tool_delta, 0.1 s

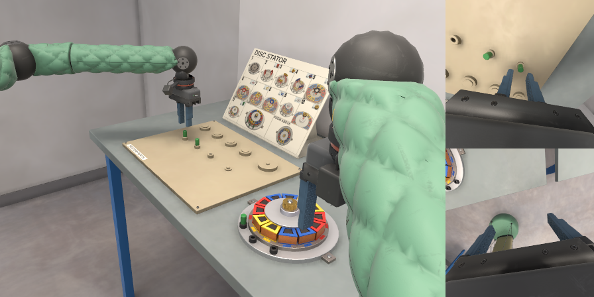R 150 313 382, 0 100 0, 57 0 -82, 110. L -120 507 1246, 0 100 0, -71 0 71, 28. Camera 1437, 1 44 90, 100 -2 0

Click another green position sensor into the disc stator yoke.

R500500500500500500500 L500500516
